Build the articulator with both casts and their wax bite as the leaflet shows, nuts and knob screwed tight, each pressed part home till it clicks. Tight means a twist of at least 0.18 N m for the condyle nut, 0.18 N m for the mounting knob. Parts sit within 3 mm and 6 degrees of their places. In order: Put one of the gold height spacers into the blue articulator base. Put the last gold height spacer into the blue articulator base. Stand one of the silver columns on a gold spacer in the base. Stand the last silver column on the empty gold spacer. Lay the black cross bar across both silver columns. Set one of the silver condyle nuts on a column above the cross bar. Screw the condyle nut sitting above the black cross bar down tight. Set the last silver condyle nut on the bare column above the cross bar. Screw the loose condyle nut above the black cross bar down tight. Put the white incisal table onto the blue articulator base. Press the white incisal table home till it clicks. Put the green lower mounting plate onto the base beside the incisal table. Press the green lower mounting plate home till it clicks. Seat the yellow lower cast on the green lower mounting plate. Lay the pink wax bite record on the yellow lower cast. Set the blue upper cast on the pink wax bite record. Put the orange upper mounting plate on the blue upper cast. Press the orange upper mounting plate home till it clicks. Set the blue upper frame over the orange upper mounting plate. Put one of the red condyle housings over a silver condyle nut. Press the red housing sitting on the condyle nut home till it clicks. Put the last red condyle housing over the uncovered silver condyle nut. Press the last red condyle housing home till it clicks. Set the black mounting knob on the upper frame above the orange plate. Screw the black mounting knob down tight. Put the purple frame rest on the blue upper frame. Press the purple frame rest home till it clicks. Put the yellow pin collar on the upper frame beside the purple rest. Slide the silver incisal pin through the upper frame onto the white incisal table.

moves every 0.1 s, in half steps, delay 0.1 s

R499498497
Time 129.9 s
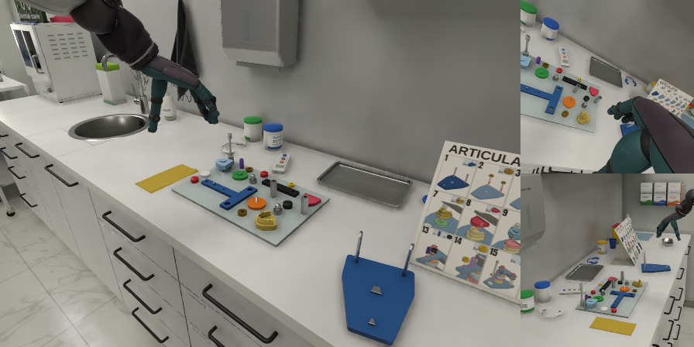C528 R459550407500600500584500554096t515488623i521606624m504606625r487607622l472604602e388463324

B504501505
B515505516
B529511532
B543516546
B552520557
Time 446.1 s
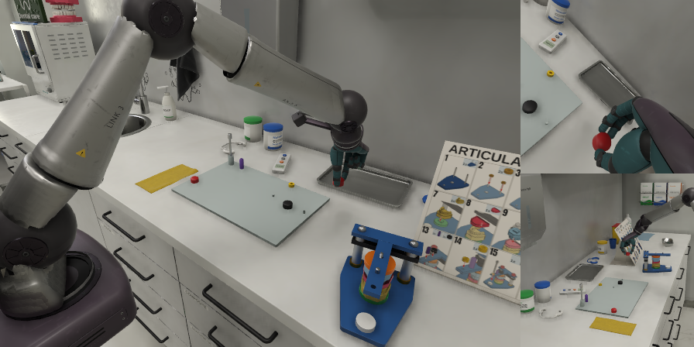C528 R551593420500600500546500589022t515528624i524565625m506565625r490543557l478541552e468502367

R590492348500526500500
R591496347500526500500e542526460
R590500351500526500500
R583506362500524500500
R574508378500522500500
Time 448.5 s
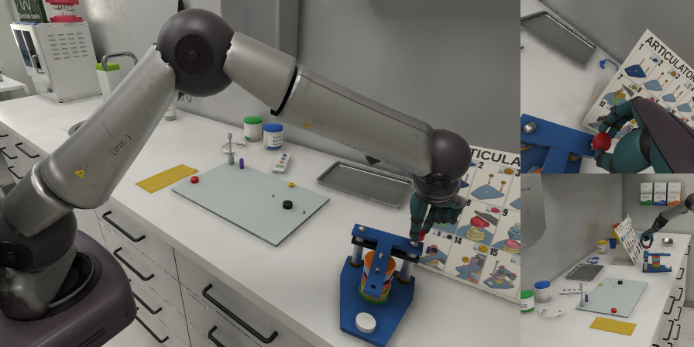C528 R577598378499600502568499574022t515528624i524565625m506565625r490543557l478541552e481512354

R497518500
R497510500
hold
hold
hold
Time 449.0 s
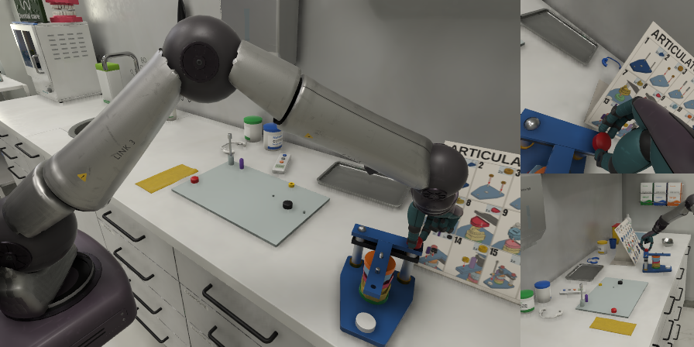C528 R577602378498600503567499574022t515528624i524565625m506566625r490543557l478541552e482512354

Rt501505499i499497499m500499500
Rt500502500i500499500
Rt500499500i500501500m500501500
Rt500497500i500503500m500503500
Rt500495500i500505500m500505500
Rt500494500i500506500m500506500r500499502l500499502
Rm500504500r500497504l501497503
Rr500498506l501497504
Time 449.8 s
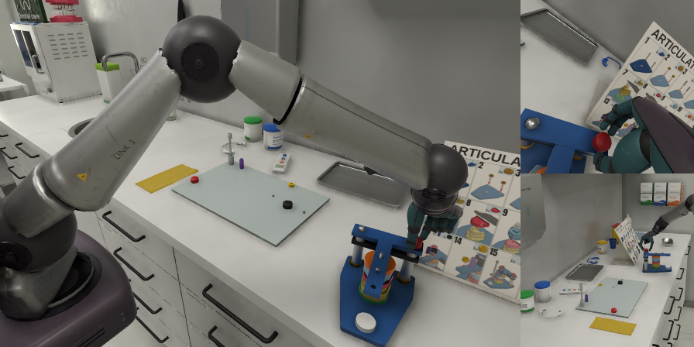C528 R577602378498600503567499574035t514522624i524572625m506572625r490541559l478540554e482513354

R497496500l501498503
R497482500i499500500r500501503
R497466500t501506500i499494500m500495500r500500503l500501503
R497466500499500499500t501511500i500488500m500489500l500501503
R496476501496500496500t500511500i500488500m500489500
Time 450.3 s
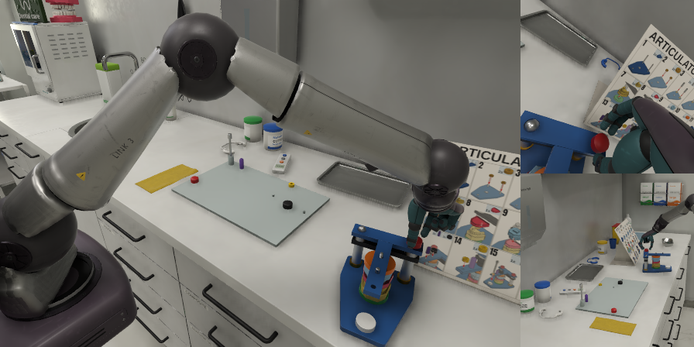C528 R577598378498600503567499574026t515526624i524567626m506568625r490540565l479539559e481511354

R496488501t500510500m500490500
Rt500502500i500495500m500495500
Rt500502500i500497500m500497500
Rt500502500i500495500m500495500
Ri500494500
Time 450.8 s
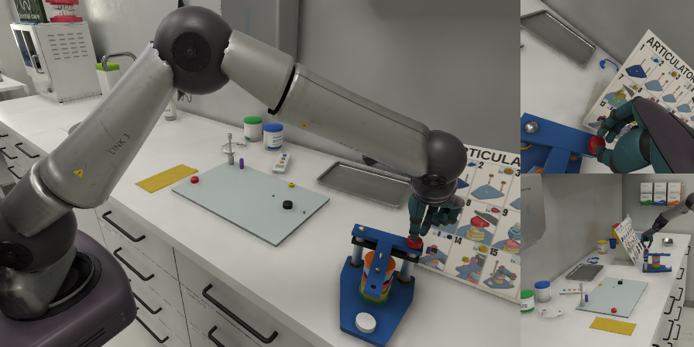C528 R577597378500600501567499574008t515534624i524557626m506557625r490540566l479539560e480510355

Rt500503500i500494500m500495500
Rt500504501i500495500m500495500
Rt500504500
Rt500505500
R497500500t500505499i499497499m500498499
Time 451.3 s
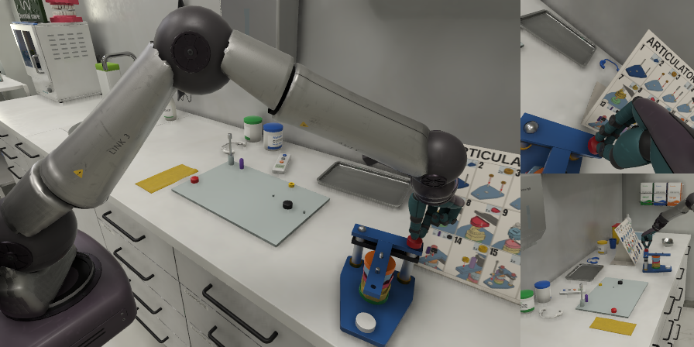C528 R577597378500600501567499574000t515539624i524551626m506551625r490540566l479539560e480510355

R497506500t502519493i497491496m499491495r500500498l500500498
R497516500t504533482i495483491m498484490r500500497l500500497
R497522500t503527487i496487494m499488493l501500497
R499526499t502517493i498491496m500493496r500500497l501501497
R497530497t503518492i498490496m499492496r500500497
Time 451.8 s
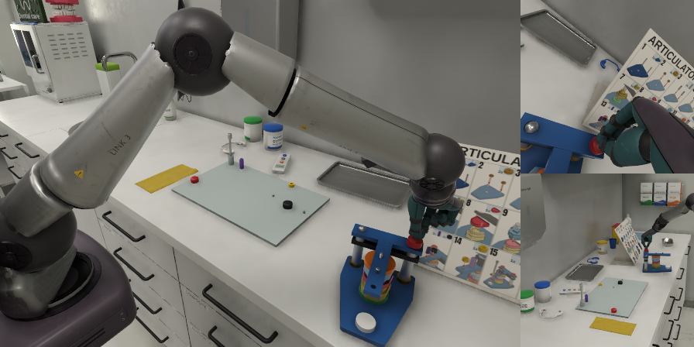C528 R576598379501600501567499574000t514544623i521550625m506548624r491540562l479539556e480511354

R499536496t506533480i497481490m498485490l500500498
R497536497t507540473i494478488m497481487r500500497l500500498
Rt507540473i494478487l500500498
Rr500501497l500501498
Rt507537474i494481488l500501498
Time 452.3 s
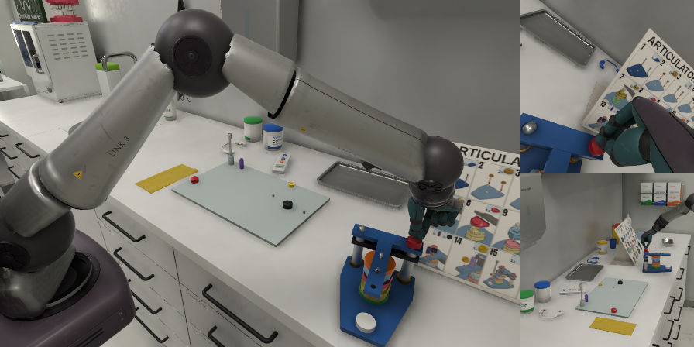C528 R577599379502600502568497574000t515547622i523547624m506547623r491540558l479540553e481511354

Rt505530482i495485492m499487491r499501498
Rt505531481m498486491r499501499l500501499
R493528495t507537475i494481489m498483488
R493500495t505527484i496488493m499489492r500500501l500500501
R486470502t502507496i499500498m500501498r500499506l500499503
R453454531t500479502i502519501m501521501l500499505e453458526
R415442567t499471502i501524501m500525502l500499504e424434538
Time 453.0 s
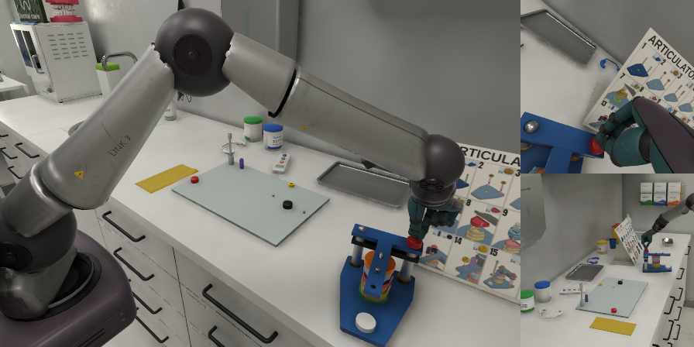C528 R575597379500600501567499574000t516546621i524554624m506552623r490540561l478540554e479509355

R381452595i501521501m500523503r500500502e404422543
R363470608i499511501r500500502l500500502
R359486612r500500502
R357496613t501499501i499500500m500501500r500500502
R356500615r500500502l501500501
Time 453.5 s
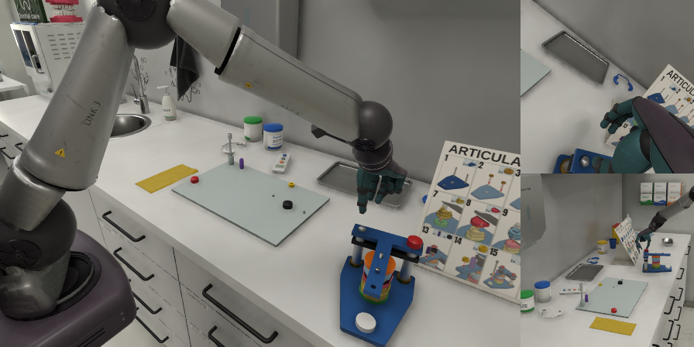C528 R551591399501600501567499574041t515518624i524575626m506575626r490540565l478540558e460495362

R356504615
R356508615t500501500
R357510613l500499501
R357514613
R359516612
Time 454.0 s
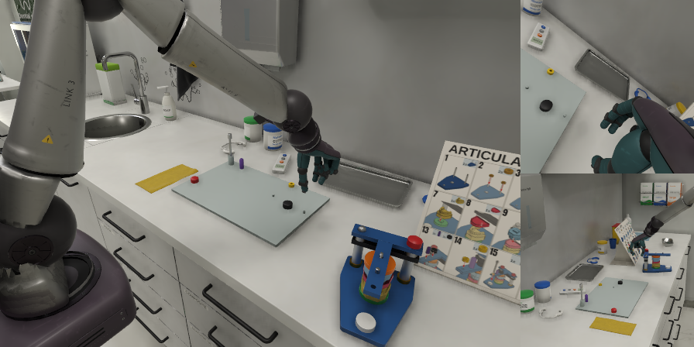C528 R524592422500600501567499574040t515519624i524574626m506575626r490540566l478539559e444489367

R359518612
R359518612
R359520612
R359522612
R360526614
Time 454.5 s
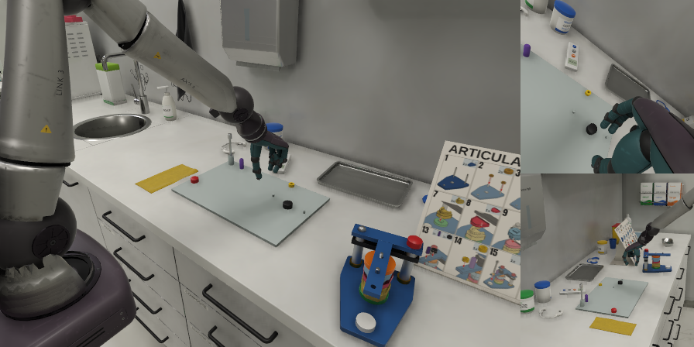C528 R497596444500600501567499574040t515519624i524574626m506575626r490540566l478539559e429489376

R359528612
R359530612e382540584
R359534612
R359538612
R360542611
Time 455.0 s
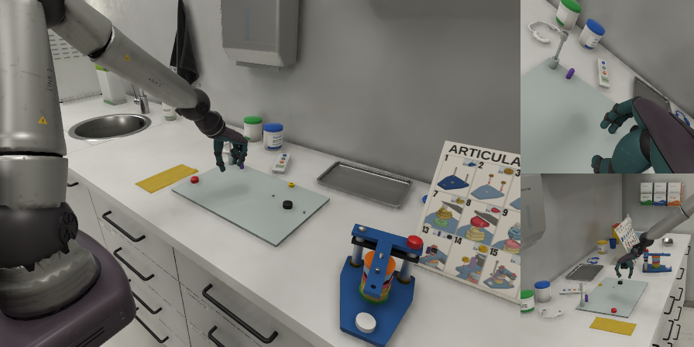C528 R470603466500600501568500574040t515519624i524574626m506575626r490540566l478539559e407496392

R362548609
R366556605
R380564596
R398568580
R430552554
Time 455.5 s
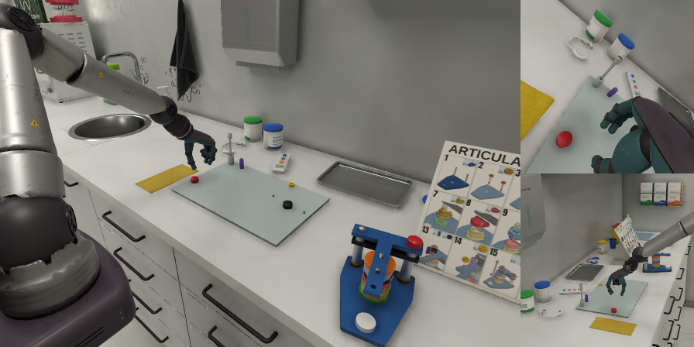C528 R446614486500600501567499574040t515519624i524574626m506575626r490540566l478539559e387512404

hold
hold
hold
R499500499
hold
R500504497
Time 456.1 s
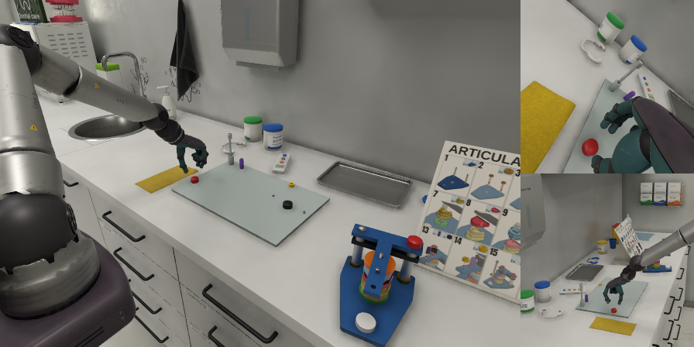C528 R441618490500600501567499574040t515519624i524574626m506575626r490540566l478539559e383517406

R500530497499500501500
R500558497
R500566497
R500554497t500506500i500493500m500493500
R500530497t500504500i500495500m500495500
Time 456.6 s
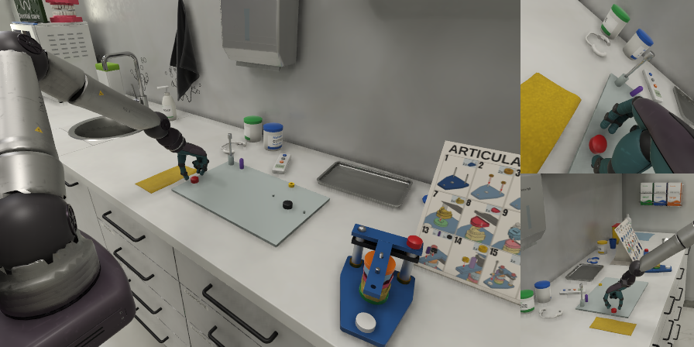C528 R441627490500600500567500574038t515520624i524573626m506573626r490540566l478539559e384521410

Rt500506499i500496499m500497499r500500499l501500499
Rt500504500i500494500m500495500r500500501l501500500
Rt500504500m500495500r500500501
Rm500495500l500500501
Rt500504500i500497500m500495500
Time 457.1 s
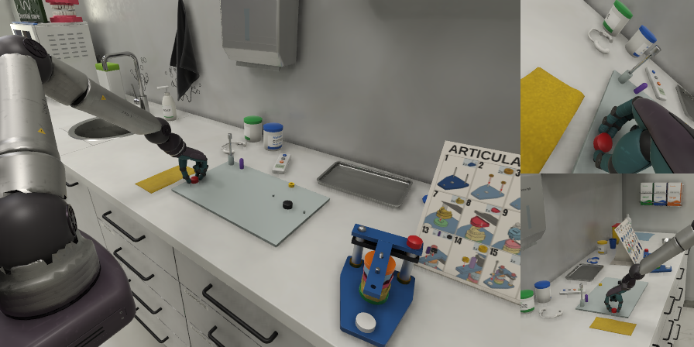C528 R441628490500600500567500574024t515526624i524565626m506566626r490540567l479539559e384522410

Rt500503499i499497499m500498499r500500499
Rt500507498i499496498m500497498r500500497l500500497
hold
R503492497t500509498i500496499m500496499r500500497l501500497
R509464492r500500497l501501498
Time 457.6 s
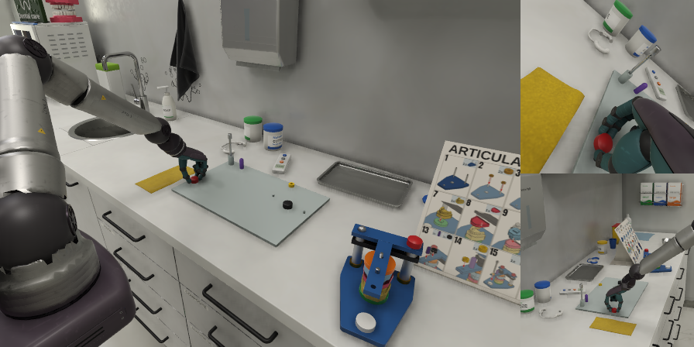C528 R441628490500600500567500574021t515527624i524563625m506565625r490540564l479539557e384522410

R519432483t500508499r500500497l501501498
R545404457r500500497l500500498
R573392432r500500497l500500498
R599398409
R615410395
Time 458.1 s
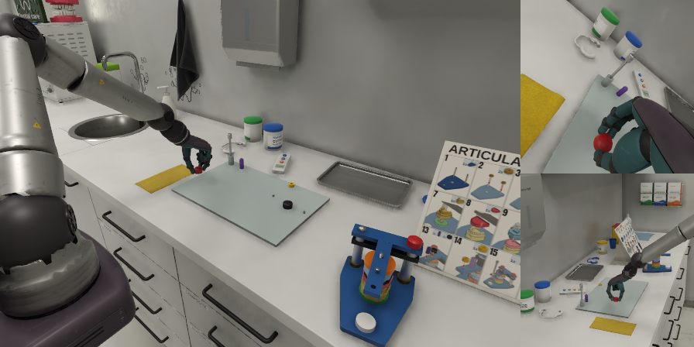C528 R450612482500600500567500574021t515528625i524562625m506565625r490540559l479540554e391508402

R624426387t501508498r500501499l500501499
R627438381e602424425
R632446380
R632454377r500501499
R635460378
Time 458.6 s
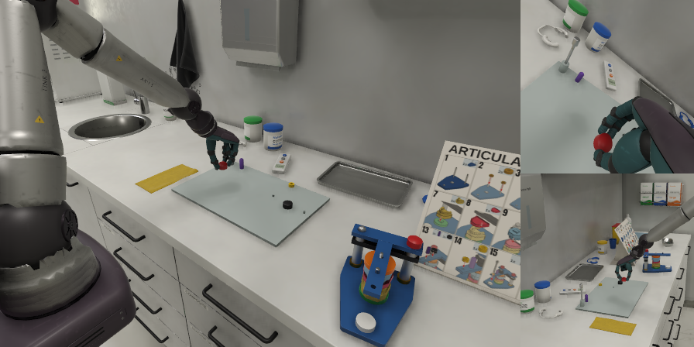C528 R472601462500600500567500574021t515528625i524562625m506565625r490541559l478541553e407495390

R636464376
R636468376
R638472375
R636476373e582490435
R639480374e574498445
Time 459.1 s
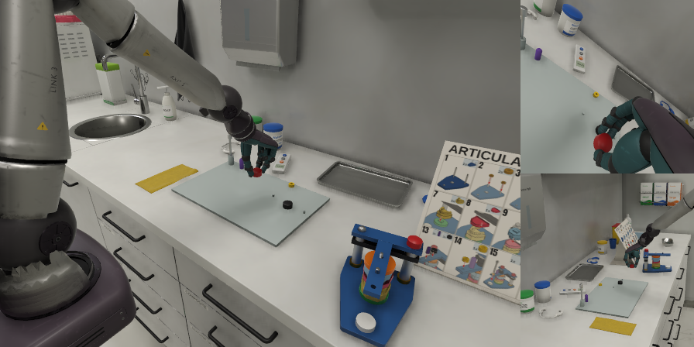C528 R498595439499600500567500574021t515528624i524562625m506565625r490541558l478541553e428488375

R639482374
R639484374
R639488374
R638492372
R638498372
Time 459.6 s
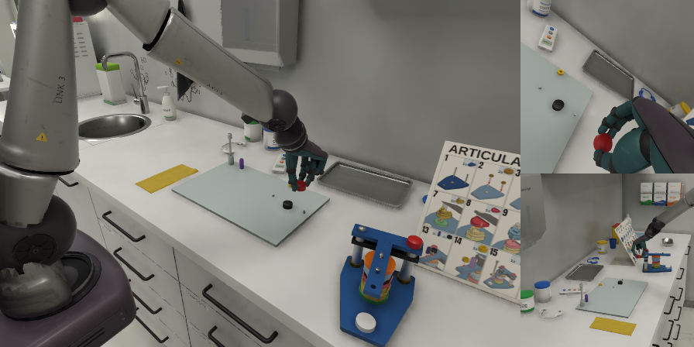C528 R528592413499600500567500574021t515528624i524562625m506565625r490541558l478541553e445489364

R636502373
R627506381
R611508396
R577508427e557530489
hold
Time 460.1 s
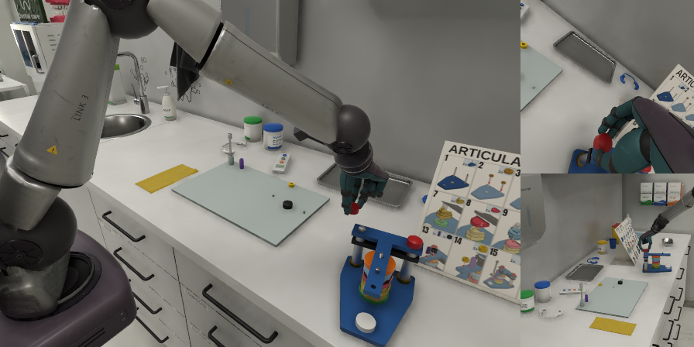C528 R550593393499600500567500574021t515528624i524562625m506565625r490541558l478541553e459494360

hold
hold
hold
hold
R498514504493500498500
R497528505488500495500
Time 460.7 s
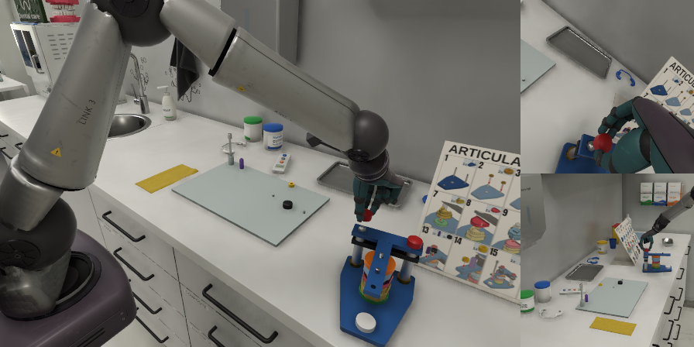C528 R554594390500600500567500574021t515528624i524562625m506565625r490541558l478541553e463497360

R497534505
R498530504492500497500
R499524501
R497522500
R499518499
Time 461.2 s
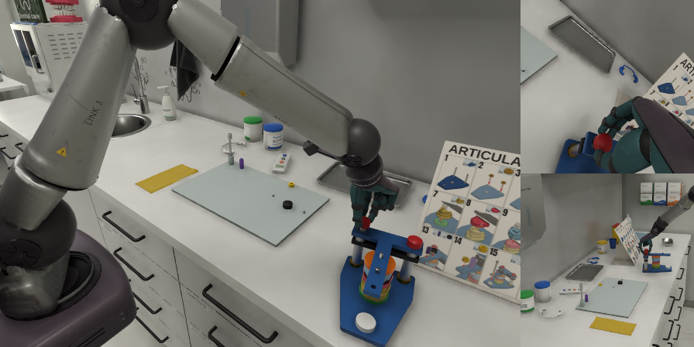C528 R554599391502600494567503574021t515528624i524562625m506565625r490541558l478541553e464498362

R499514499
R499510499
hold
hold
hold
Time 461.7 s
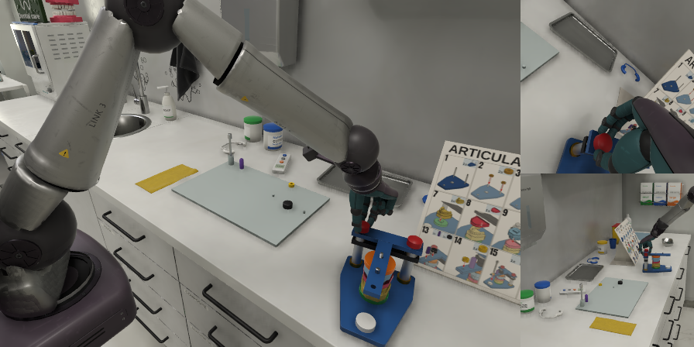C528 R554602391502600494567503574021t515528624i524562625m506565625r490541558l478541553e465499362

hold
Rt500504499i500499500m500498499
Rt500499500i500499500m500499500
Rt500498500i500502500m500502500
Rt500496500i500504500m500504500
Rt500493500i500510500m500509500r500500502l500500502
Rt500495500m500507500r500500503
Rm500504500r500500504l501497503
Ri499502500r500500504l501498503
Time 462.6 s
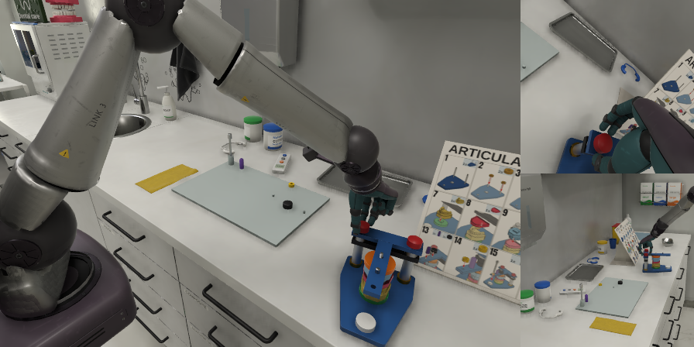C528 R554602391502600494567503574037t515521625i524572626m506573626r490541560l478541554e465499362

R499488499l500499503
R499470499t500501500l500500502
R497462497504500502500t500513500i500488500m500488500r500499503l500500503
R499468496510500502500
R499480493513500502500t500512500i500487500m500487500
